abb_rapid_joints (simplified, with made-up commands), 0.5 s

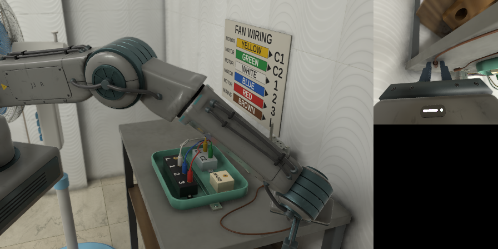R joints 95 73 4 53 49 60 67, 185 -700 16, 70 -10 -71, 15 99 0, 22. Torso joints 551. Base. Camera -452 -597 491, 89 22 -40, 24 -97 0
MoveAbsJ [94.5,73.4,4.4,53.5,48.7,59.7,67.1], v10, fine, tool0;
g_MoveTo 22.2;
Set_torso [550.9];
Set_base [0.0,0.0,0.0];

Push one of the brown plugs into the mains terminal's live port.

MoveAbsJ [94.5,73.6,4.4,53.4,48.7,59.6,67.0], v10, fine, tool0;
g_MoveTo 0.3;
Set_base [-0.1,0.0,0.0];
